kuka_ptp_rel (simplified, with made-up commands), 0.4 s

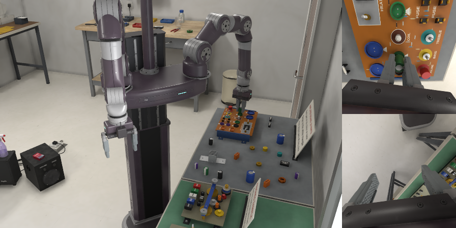R joints 16 16 29 123 0 12 -16, 319 -260 245, 0 0 -100, 0 100 0, 94. L joints 106 50 37 86 0 7 20, -35 526 71, 0 -1 -100, -82 -57 0, 20. Torso joints 911. Base. Camera 1322 -490 938, -81 35 -47, 40 91 -1

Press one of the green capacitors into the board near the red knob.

L: PTP_REL {A1 -0.03, A2 2.03, A3 -0.10, A4 -1.61, A5 -0.11, A6 -0.23, A7 -0.35}
L: GRIP(0.0)
